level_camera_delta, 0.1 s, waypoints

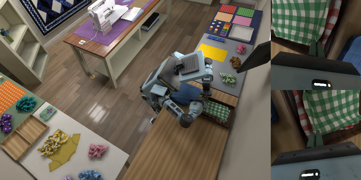R 607 1516 759, 43 90 4, 78 -34 -52, 4. L 676 1518 868, 18 91 -38, -82 35 45, 3. Base. Camera 1576, -6 82 56, 100 8 0

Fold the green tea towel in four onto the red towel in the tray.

R498502501500500499503 L498502501500500500497 B500500500
